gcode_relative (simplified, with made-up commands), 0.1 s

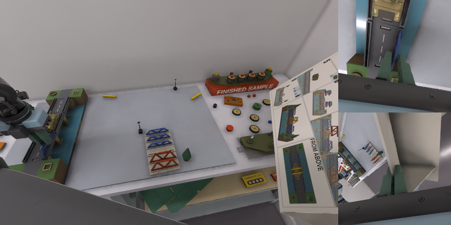R 479 -365 1256, 5 51 -86, -7 -86 -51, 3. L 315 501 961, 1 0 -100, 42 -91 0, 14. Base. Head 15 46. Camera 138 21 1404, 67 18 -72, 26 -97 0

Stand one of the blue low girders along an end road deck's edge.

T1 G91 G1 X0.0 Y0.0 Z0.0 A0.0 B0.0 C0.0 S3.3
T2 G91 G1 X0.6 Y-2.7 Z9.3 A0.0 B0.0 C-1.0 S13.9
